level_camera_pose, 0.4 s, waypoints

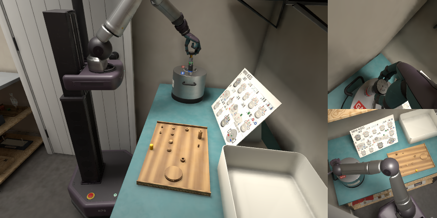R 196 329 1290, 1 100 1, 99 -1 13, 32, tips 15 23 124, 24 70 125, 6 70 125, -10 43 56, -22 42 51. Base. Camera 1394, 2 51 86, 100 -4 0
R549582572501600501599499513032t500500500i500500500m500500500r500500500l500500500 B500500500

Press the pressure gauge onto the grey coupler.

R549585572500600501599500513017t502525493i498488497m500488496
